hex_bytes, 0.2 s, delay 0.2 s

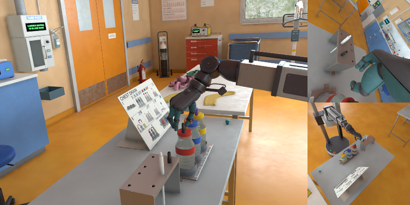R 75 371 901, -14 98 16, -85 -4 -52, 36, tips 15 22 122, 23 74 123, 6 73 123, -8 32 79, -18 32 70. Base. Camera 1374, -2 30 95, 100 6 0

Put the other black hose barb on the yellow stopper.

90F98D88B81B7847949C6800800800800800800800800800800800800800800800800800800
